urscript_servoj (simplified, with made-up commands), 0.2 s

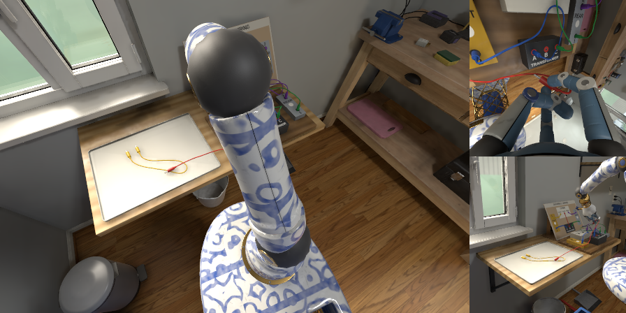R joints -28 22 -31 107 -31 59 130, 479 -130 1030, -3 -61 -79, -39 -73 57, 17, tips 0 28 100, 10 2 139, -11 3 139. Torso joints 527. Base. Camera 6 126 1538, 51 -19 -84, -35 -94 0
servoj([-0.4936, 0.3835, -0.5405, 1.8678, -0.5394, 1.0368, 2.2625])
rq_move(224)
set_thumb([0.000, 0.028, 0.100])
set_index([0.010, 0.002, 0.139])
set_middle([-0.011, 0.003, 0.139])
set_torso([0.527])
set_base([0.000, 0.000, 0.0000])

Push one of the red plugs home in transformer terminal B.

servoj([-0.4359, 0.5283, -0.5720, 1.7635, -0.5842, 1.0929, 2.2108])
rq_move(251)
set_index([-0.001, 0.001, 0.132])
set_middle([0.000, 0.002, 0.134])
